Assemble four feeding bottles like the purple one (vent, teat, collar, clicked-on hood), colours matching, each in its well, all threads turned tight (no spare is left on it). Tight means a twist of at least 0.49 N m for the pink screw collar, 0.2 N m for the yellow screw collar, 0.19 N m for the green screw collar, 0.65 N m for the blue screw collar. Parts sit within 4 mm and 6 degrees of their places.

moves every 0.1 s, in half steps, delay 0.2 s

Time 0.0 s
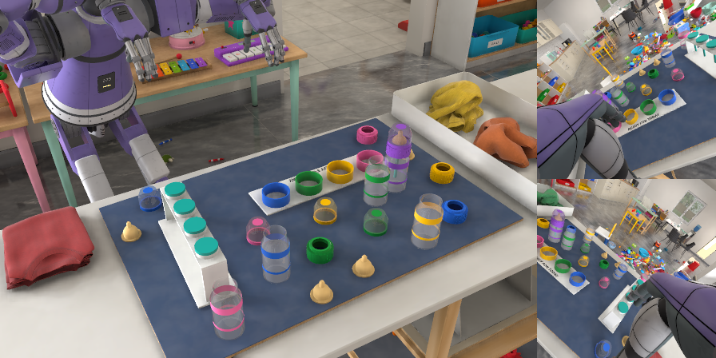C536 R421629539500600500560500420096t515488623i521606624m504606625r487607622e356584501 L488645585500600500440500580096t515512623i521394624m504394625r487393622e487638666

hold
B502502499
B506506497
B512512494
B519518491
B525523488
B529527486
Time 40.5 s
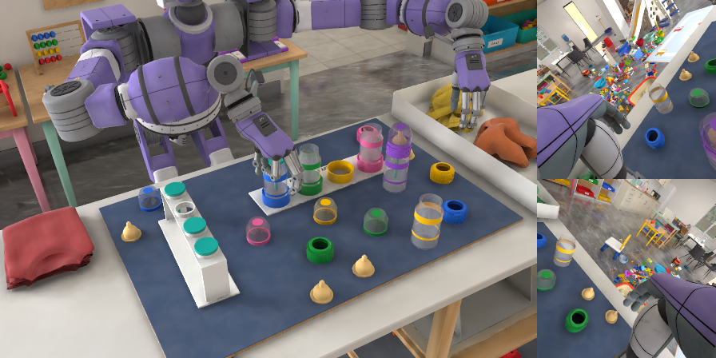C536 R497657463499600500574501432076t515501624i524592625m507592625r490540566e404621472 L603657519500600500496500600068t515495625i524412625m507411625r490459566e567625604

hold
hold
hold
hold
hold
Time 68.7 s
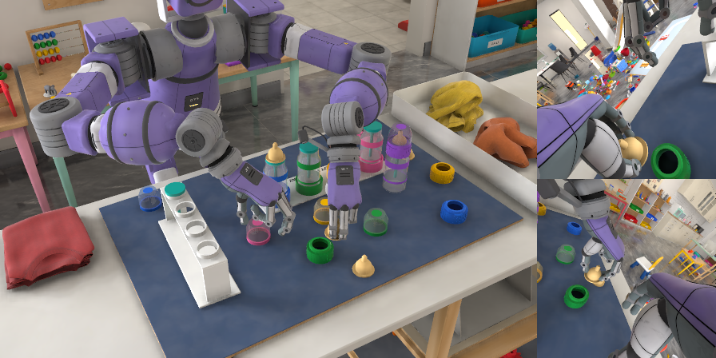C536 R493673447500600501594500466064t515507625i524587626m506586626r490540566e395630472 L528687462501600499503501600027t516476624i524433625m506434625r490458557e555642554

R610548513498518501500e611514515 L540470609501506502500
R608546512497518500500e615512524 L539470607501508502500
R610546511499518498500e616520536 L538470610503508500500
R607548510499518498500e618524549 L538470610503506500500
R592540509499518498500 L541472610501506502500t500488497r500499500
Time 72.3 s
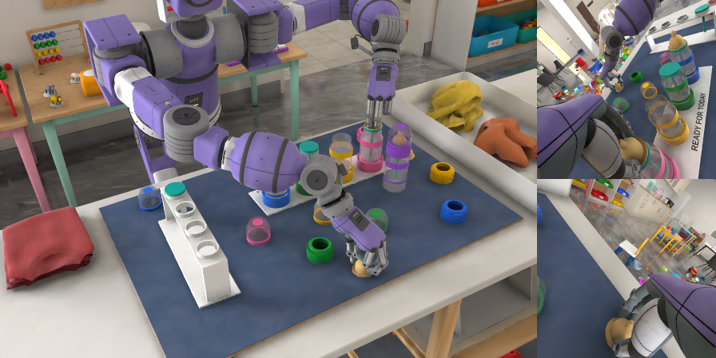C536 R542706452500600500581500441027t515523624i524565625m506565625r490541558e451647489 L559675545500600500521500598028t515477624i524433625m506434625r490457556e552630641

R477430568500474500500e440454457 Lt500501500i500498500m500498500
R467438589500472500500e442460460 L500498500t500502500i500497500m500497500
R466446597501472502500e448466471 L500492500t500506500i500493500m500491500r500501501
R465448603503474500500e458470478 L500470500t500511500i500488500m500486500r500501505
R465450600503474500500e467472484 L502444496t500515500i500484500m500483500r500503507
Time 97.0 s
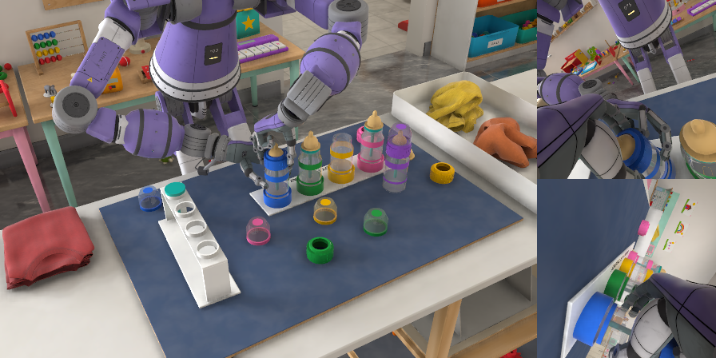C536 R496695514559528424579500561050t516514625i525579625m507579625r490543556e383647521 L497677512501600500585499447065t514494625i524413625m506413626r490458558e544617561

L500500500500398503500r500500503
L500500500500412503500e540456543
L500500500498426501500t500499500
L500500500500432500500e505430511
L498500501498438501500e492424499
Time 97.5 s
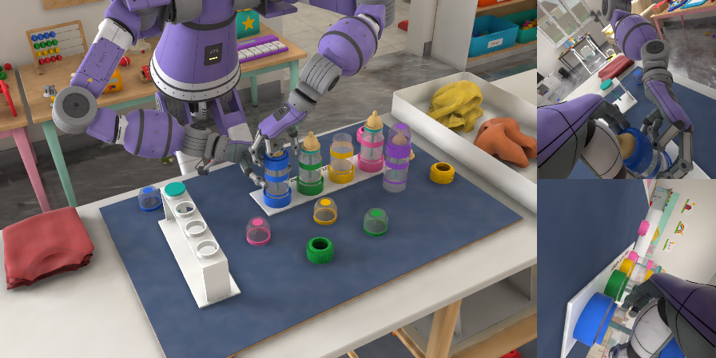C536 R496695514559528424579500561050t515514625i525579625m507579625r490543556e383648521 L497677512501600501593499537069t515495625i524412625m506411626r490460566e561610576

L498500501498444501500e485436493
L500500503501450502500
L500498500501446502500
L502502499500432500500
L500500497500418500500e496538488
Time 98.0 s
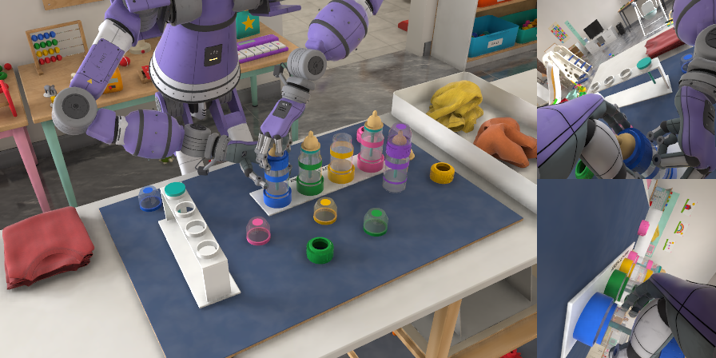C536 R496695514559528424579500561050t515514625i525579625m507579625r490543556e383648521 L497677513501600500559499581068t515495625i524412625m506411626r490460566e560595577

L499498496500408500500
L499498496500400500500e459526453
L502502499500396500500
L502500499499396498500e436522440
L500502500500398497500
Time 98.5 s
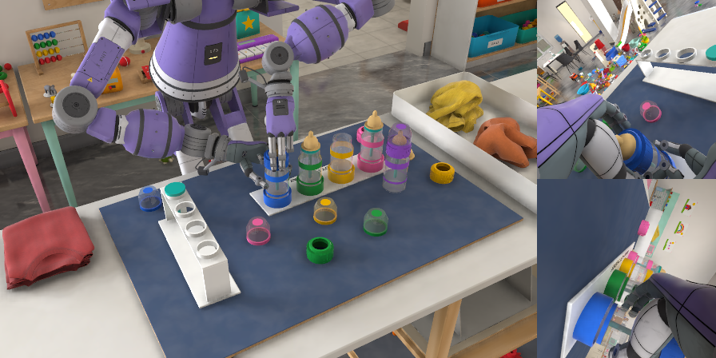C536 R496695514559528424579500561050t515514625i525579625m507579625r490543556e383648521 L497677512499600501485499599068t515495625i524412625m506411626r490460566e557604571

L498500501502398499500e430528449
L500500503502428499500
L500500503502468499500
hold
hold
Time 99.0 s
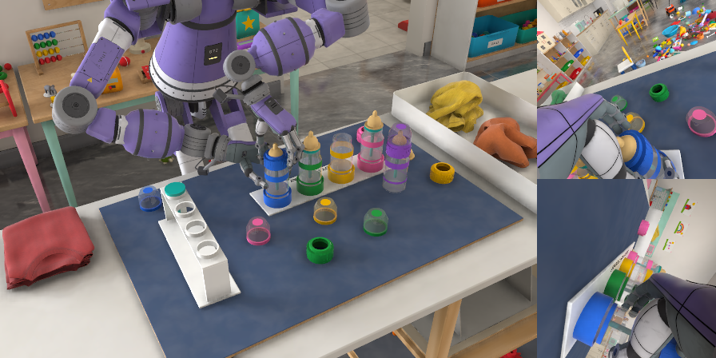C536 R496695514559528424579500561050t516514625i525579625m507579625r490543556e383647521 L498677512499600500414499551068t515495625i524412625m506411626r490460566e541610559

hold
hold
L500502500
L499502498
Rt505541487 L499502498
hold
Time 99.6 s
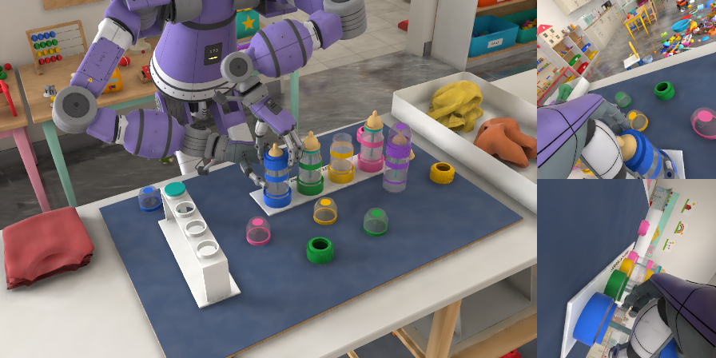C536 R496695514559528424579500561050t516514625i525579625m507579625r490543556e383647521 L498677512499600500412499548068t515495625i524412625m506411626r490460566e540611558

hold
L500502500t500498500i500505500m500504500
L500506500t500492500i500510500m500509500
L501506502t500490500i500513500m500512500
L501506502500508500500t500490500i500511500m500512500
L502504499500542500500t500503500i500499500m500506500
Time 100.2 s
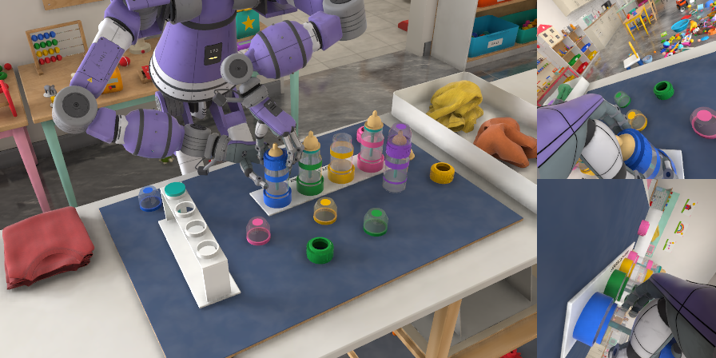C536 R496695514559528424579500561050t516514625i525579625m507579625r490543556e383647521 L497678512499600500412499548057t515490625i524419625m506417626r490460566e540611558

L502502499500578500500t500492500i499504500m500503499e550476533
L500502500500594500500t501472495i499512498m500510496r500500498
L498502501500596500500t503455487i498521495m500518493r500500497e563472551
L498500501500596500500t503452484i498524494m500521492
L500500500500598500500t503451483i497527493m500525492r500500497e552476554
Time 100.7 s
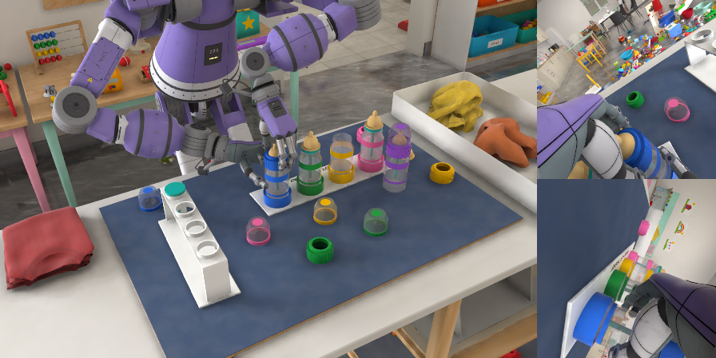C536 R496695514559528424579500561050t516514625i525579625m507579625r490543556e383648521 L498679512500600501453499588050t516488625i524422625m506423625r490460565e549607564

L500500500501598502500t503452483r500500497
L500500500501596502500e522460531
L500500500500574503500r500500497
L500500500500554503500t503454483m499524491e488452496
L500500500501544502500t502456485i497525494m499523492r500499497
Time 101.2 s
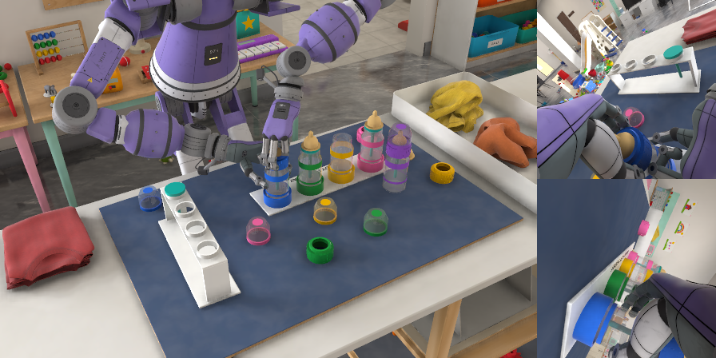C536 R496695514559528424579500561050t516514625i525579625m507579625r490543556e383648521 L497679512501600501539499592049t516487625i525422625m506423625r490460560e560599576

L500500500500540500500t502458486i497524494
Ri497478495 L502498499499542498500t502459487m501522493r500499498e502506499
L502498499499546498500r500499499e526562513
L500500500500550500500t502458487r500499499e532592517
Rt505542486i498477495 L501500502501552502500e520592511
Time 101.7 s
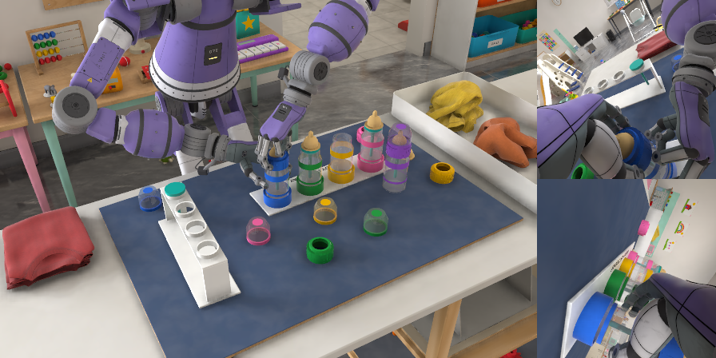C536 R496695514559528424579500561050t516514625i524579625m506579625r490543556e383647521 L497679512501600500573499569049t516487624i525422625m506423625r490459557e557591575

L501498502500560500500
L501500502500578500500
L500500500500582500500
L500500500500566500500
L501498502499550498500
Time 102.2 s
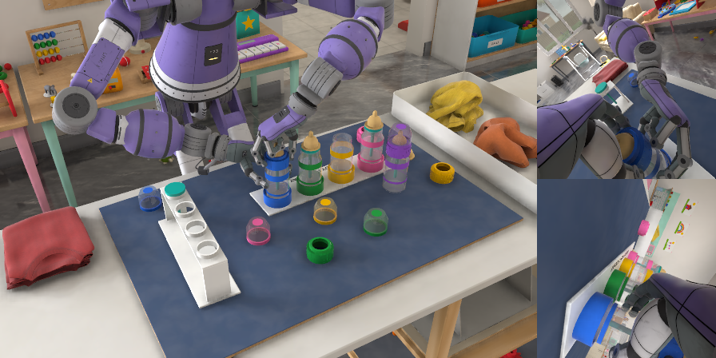C536 R496695514559528424579500561050t516515624i524579625m506580625r490543556e383648521 L497679512500600500599500515049t515487624i525423625m506423625r490458556e560613574

L501498502499544498500
L501500502499544498500
L500500500500546497500e463498472
L500500500502544499500
L500500500500544500500
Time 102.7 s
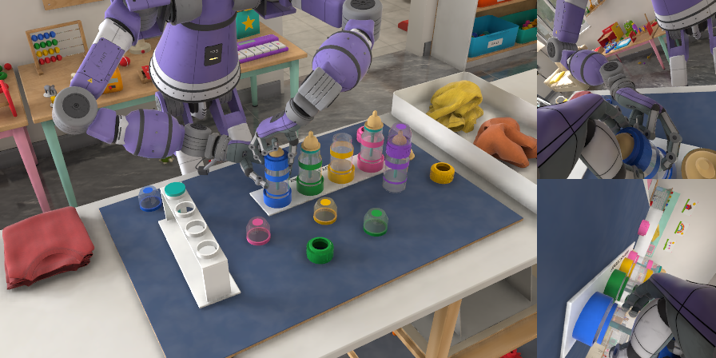C536 R496695514559528424579500561050t515515624i524579625m506580626r490543556e383648521 L497679512500600499595500468049t515487624i525423625m506423625r490458556e551618566

L501500502499544498500
L503498500499544498500
L502498499500544497500e461490476
L500498500500544497500
L500498500499544498500
